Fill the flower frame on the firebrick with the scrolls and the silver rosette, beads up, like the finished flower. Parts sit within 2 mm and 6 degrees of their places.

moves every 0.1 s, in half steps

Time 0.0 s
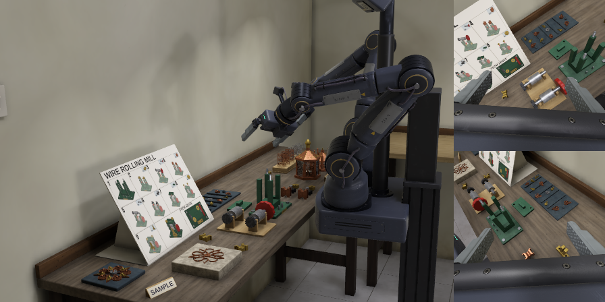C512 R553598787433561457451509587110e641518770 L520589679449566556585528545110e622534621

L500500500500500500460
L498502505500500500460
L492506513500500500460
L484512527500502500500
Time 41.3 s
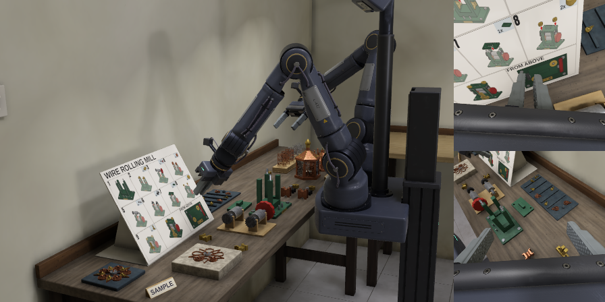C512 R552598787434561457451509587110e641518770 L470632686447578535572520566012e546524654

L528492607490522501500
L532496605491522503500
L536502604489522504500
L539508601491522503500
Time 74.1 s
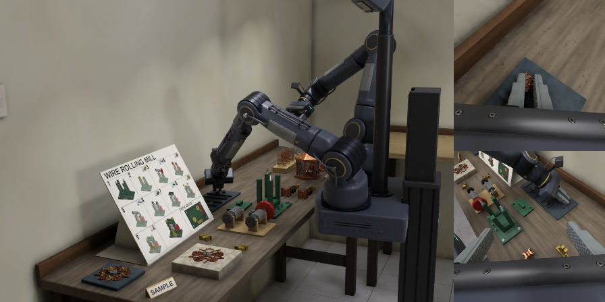C512 R553598788433561457451509587110e641518770 L485660790492569572599500511012e519565700

hold
L501498496
hold
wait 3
L502496499
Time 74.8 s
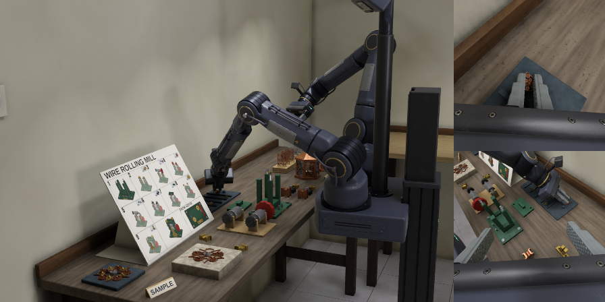C512 R553598788433561457451509587110e641518770 L485660790492569572599500511012e519564700

hold
hold
hold
L501492491
L502484482
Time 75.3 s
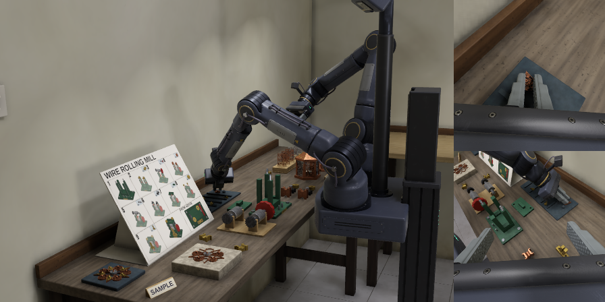C512 R553598788433561457451509587110e641518770 L485659789492569572599500511012e519564700

L503472472
L505466465
L505462460
L505462460
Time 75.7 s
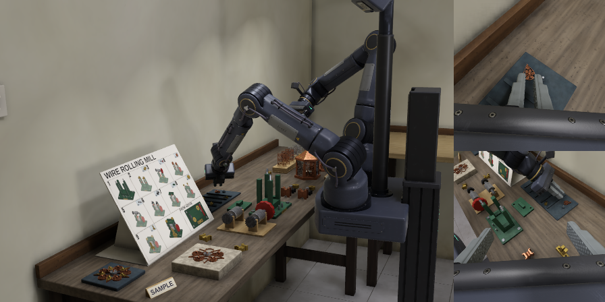C512 R553598787433561457451509587110e641518770 L486653782492569572599500511012e519557693

L505468466
L504476475
L502488487
hold
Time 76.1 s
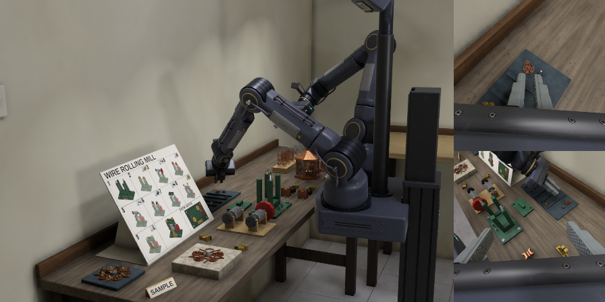C512 R553598787433561457451509587110e641518770 L486649778492569572599500511012e520552689

hold
hold
L499516515
L497532533
L498542543
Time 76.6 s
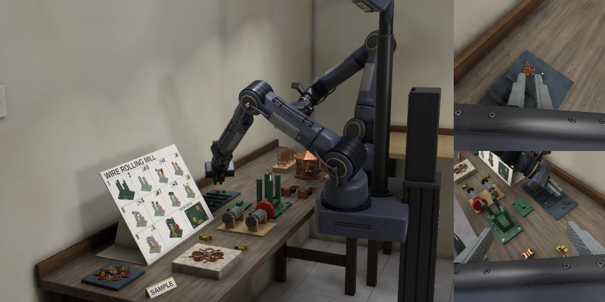C512 R553598787433561457451509587110e641518770 L486652781492569572599499511012e520556692

L497536539
L498530532
L500522523
L501516515
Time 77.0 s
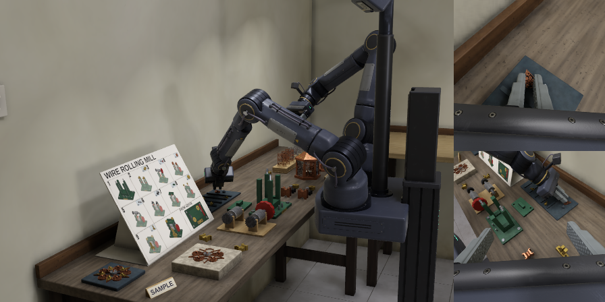C512 R553598788433561457451509587110e641518770 L485659789492569572599500511012e519563699

L499508509
L499502504
hold
hold
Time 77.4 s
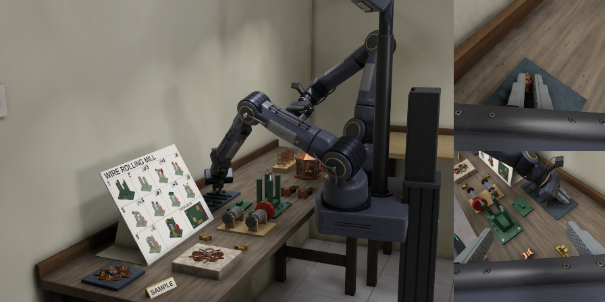C512 R553598788433561457451509587110e641518770 L485660790492569572599500511012e519565700

hold
L501498497501500502497
hold
L501498497500500500500
hold
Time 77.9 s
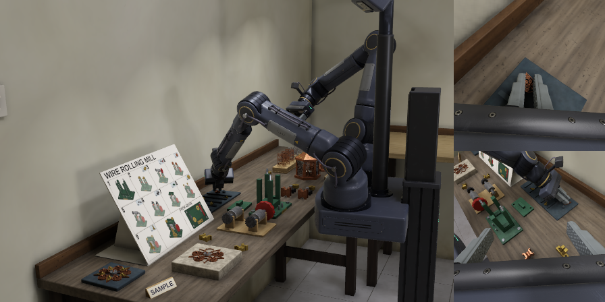C512 R553598788433561457451509587110e641518770 L485660790492569572599500511008e519565700

L501498497500500500497
hold
hold
hold
hold
L501498497500500500506
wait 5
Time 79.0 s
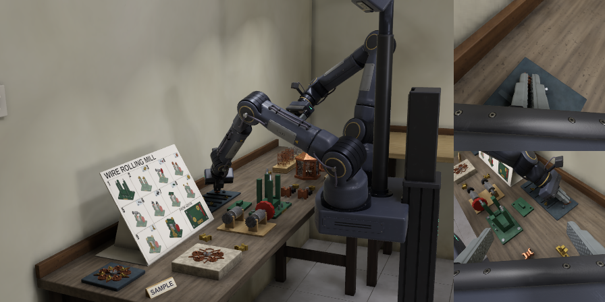C512 R553598788433561457451509587110e641518770 L485660790492569571599500511005e519564700

L501486497
L500472494
L496456482500494500500
L489444468502484499500
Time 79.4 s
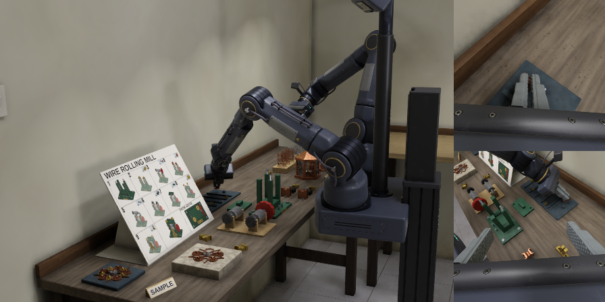C512 R553598788433561457451509587110e641518770 L484654788490569571599500514005e520560699

L483430451503476501500
L480422437504470501500
L476416426504466501500
L474418420507462502500
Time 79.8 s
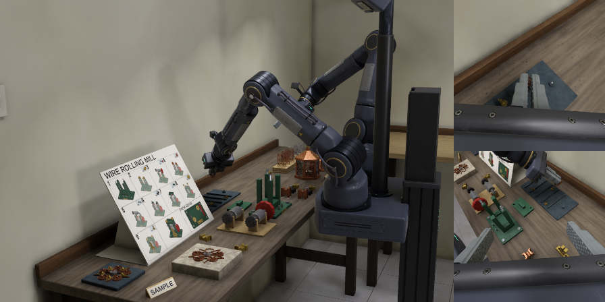C512 R553598787434561456451509587110e641518770 L479638775474567569593500536005e523547686

L476422417508460504500
L477428415506460504500
L476428413506460504500
L479434416508462504500
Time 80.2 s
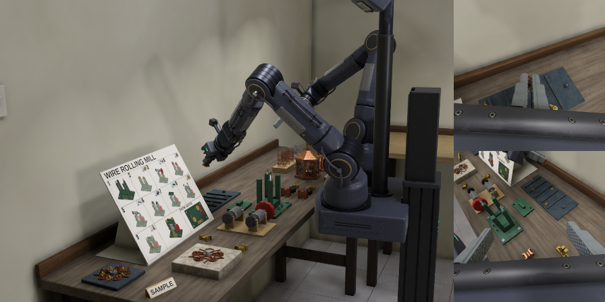C512 R553598787434561456451509587110e641518770 L475623758453563562580500561005e524540664

L479440414508462504500
L480444412506460506500
L482448411504460505500
L484452410504460505500
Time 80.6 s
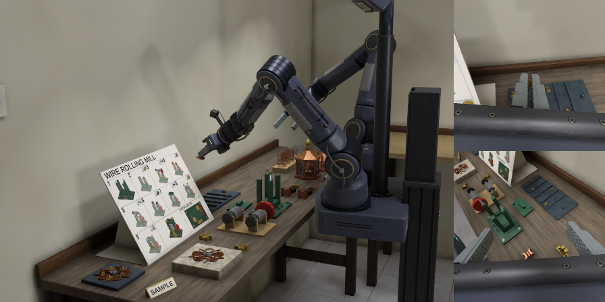C512 R552598787434561457451509587110e641518770 L471613742437559551562500578005e532534652

L482460407504460505500
L486468403502458506500
L488476405501460504500
L490482404501460502500
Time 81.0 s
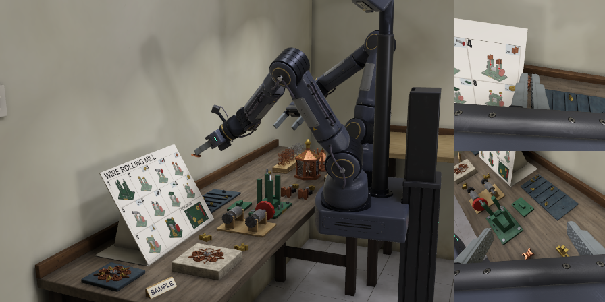C512 R553598787434561457451509587110e641518770 L468606723423556532538500593005e540528646

L492490399500458500500
L496496398500458500500
L497504399500460500500
L499512399499460498500
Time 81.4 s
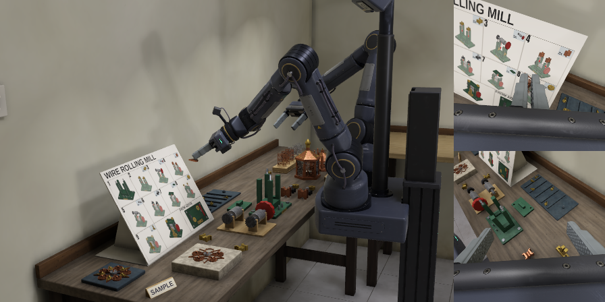C512 R552598787434561457451509587110e641518770 L467606699417555506506499600005e546525643

L503520399499458496500
L506524401501458496500
L506530403501460496500
L510534406501460496500
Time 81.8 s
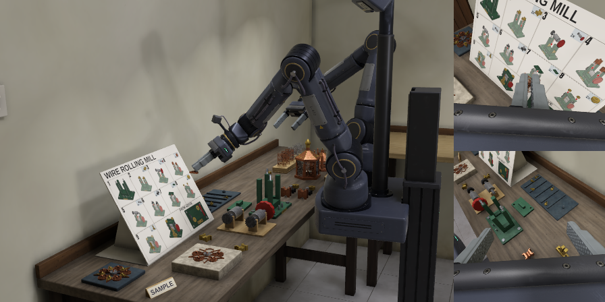C512 R552598787434561457451509587110e641518770 L468611679421558482477499597005e548525641

L512540407502460493500
L513544404502460493500
L515548404502460493500
L517550407504460494500
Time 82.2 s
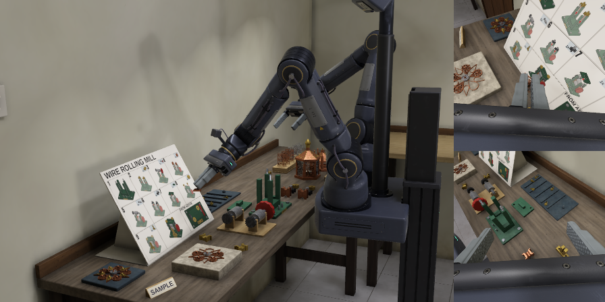C512 R552598787434561457451509587110e641518770 L470621660432562461450499587005e545527640

L519554409504460494500
L520558406504460494500
L522564405504460494500
L523566407505462496500
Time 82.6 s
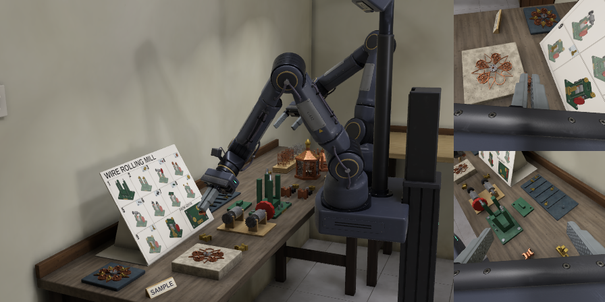C512 R552598787434561457451509587110e641518770 L474634640448566446428499569005e539531639

L521570414505464496500
L520568423503468497500
L518562441502474499500
L513550459502480499500
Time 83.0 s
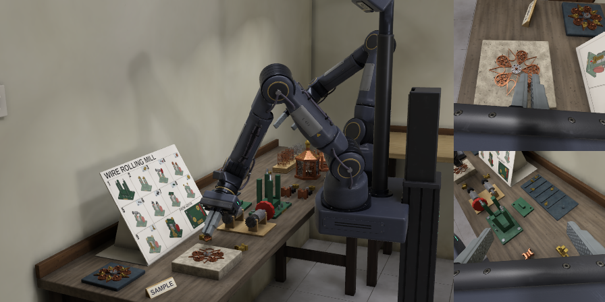C512 R552598787434561457451509587110e641518770 L478647626461568438415499552005e530538637

L509538476
L504526488500496500500
L504514494
hold
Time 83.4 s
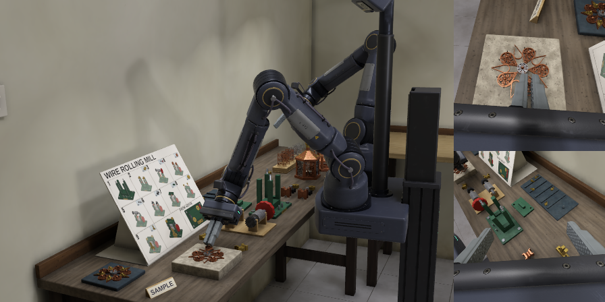C512 R552598787434561457451509587110e641518770 L479652623463568437413499549005e526542637

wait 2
L501498502
hold
L499498504
hold
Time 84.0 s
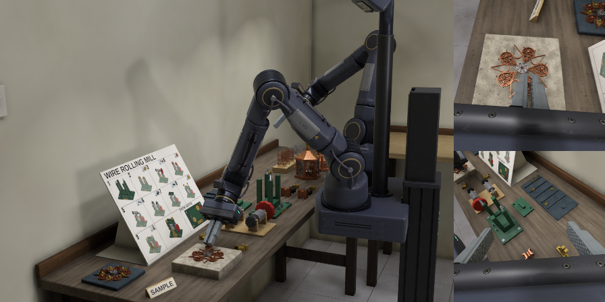C512 R552598787434561457451509587110e641518770 L478652624463568437413499549005e526542637

hold
hold
L502500499502500499500
L502506499503500497500
L502510499
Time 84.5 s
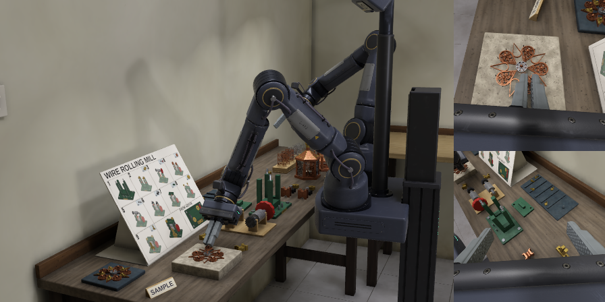C512 R552598787434561457451509587110e641518770 L478653624464570438413499549005e526542637

L502510499
L502508499
L502498499
hold
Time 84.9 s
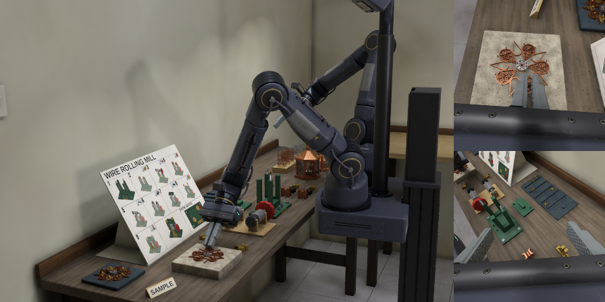C512 R552598787434561457451509587110e641518770 L478654624464569438413500549005e525543637

hold
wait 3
L503496501
L503494501
hold
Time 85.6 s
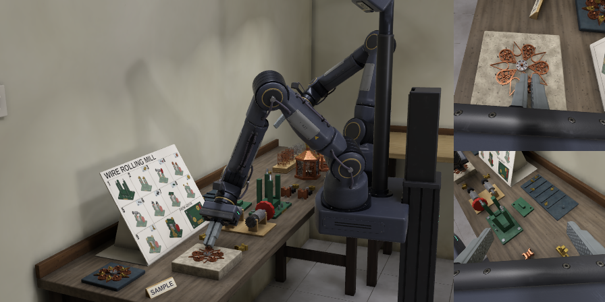C512 R552598787434561457451509587110e641518770 L479653624464570438413500549005e526543637

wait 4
L501498497
hold
hold
hold
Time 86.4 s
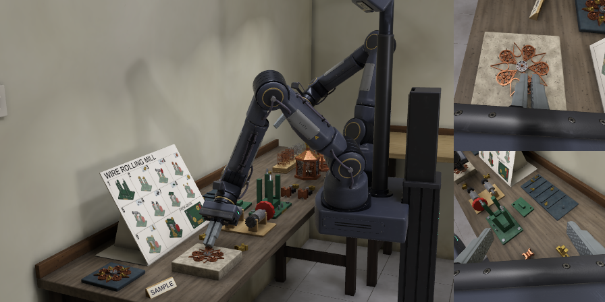C512 R552598787434561457451509587110e641518770 L479653624464570438413500549005e526543637

L504500499499502498500
L503500497
L503502497497502499500
L501504497497502499500
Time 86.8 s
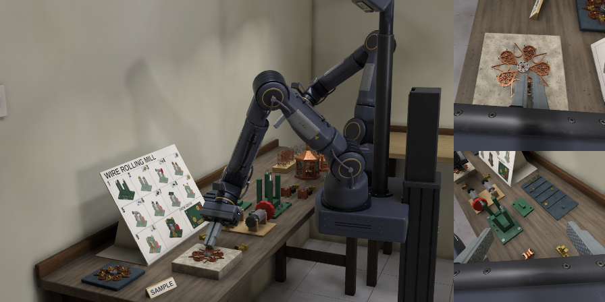C512 R552598787434561457451509587110e641518770 L479653623464569438414501550005e526543636

L502508499
L502508499
L502506499
L502498499
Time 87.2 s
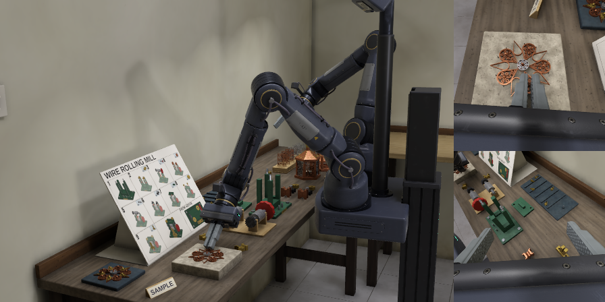C512 R552598787434561457451509587110e641518770 L479655624464569437414502551005e525544637

hold
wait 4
L502498499500500500510
L502500499500500500507
hold
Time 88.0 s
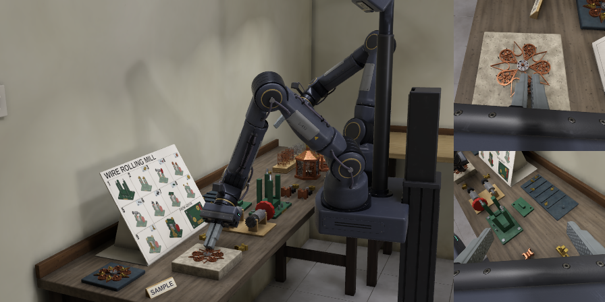C512 R552598787434561457451509587110e641518770 L479655623464569437414502551005e525543637

hold
L500498500
hold
hold
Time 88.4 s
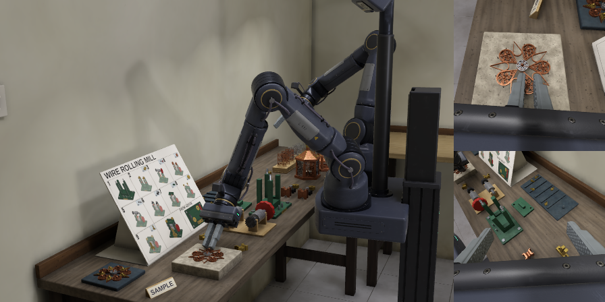C512 R552598787434561457451509587110e641518770 L479655623464569437414502551012e525544637

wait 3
L503486503
L505474509
L504464524501506502500
L504460541500512500500
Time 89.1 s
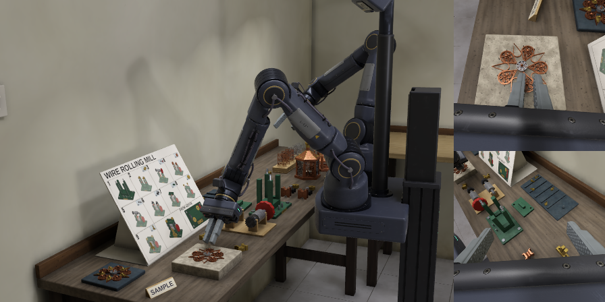C512 R552598787434561457451509587110e641518770 L479651625464569437414502551012e528541637

L502458567502520499500
L500458587502524499500
L499458602502528499500
L500462604500530500500
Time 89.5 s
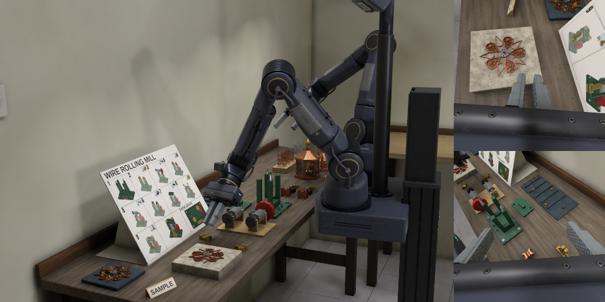C512 R552598787434561457451509587110e641518770 L479642642454570445424501565012e532535641

L500462610502534499500
L500462610501536497500
L500462610501538497500
L500464610502538499500
